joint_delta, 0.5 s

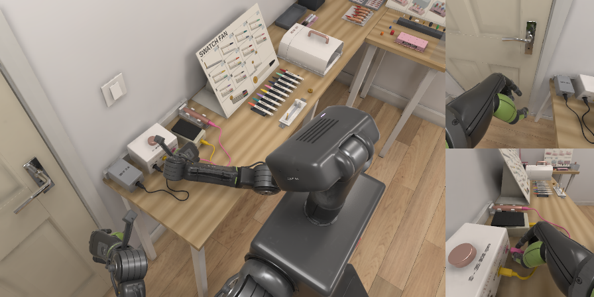R joints 33 -2 -34 74 -35 -104 136, 572 -166 38, 59 -13 -80, -20 -98 1, 2, tips 16 34 124, 16 56 125, 7 45 63, -11 43 56, -22 42 51. L joints 16 54 -17 133 35 -74 87, 459 220 185, 28 -53 -80, -88 -48 0, 17, tips 15 -24 124, 15 -70 125, 6 -43 74, -10 -40 66, -22 -39 60. Torso joints 420. Base. Camera -10 389 1119, 34 -49 -80, -81 -58 1

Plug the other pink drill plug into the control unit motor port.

R518509486481526509513499t505530487i506471485m500500500r500500500l501500500 L502499499499500499499499t500500500i500501500m500500500r500499499l500500500 B500500500
